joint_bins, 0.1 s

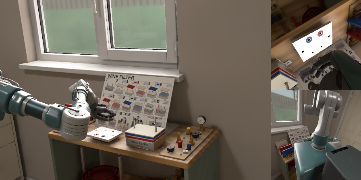R joints 59 57 -66 125 43 -69 -63, 550 -161 138, 84 -33 -43, -5 75 -66, 16, tips 15 31 124, 24 62 125, 6 62 125, -10 40 66, -22 39 59. Torso joints 623. Base. Camera -225 -1524 701, 54 80 -27, 82 -57 -7

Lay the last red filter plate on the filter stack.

127 115 133 126 125 119 156 42 128 128 128 128 128 128 128 128 128 128 128 128 128 128 128 128 128 128 128
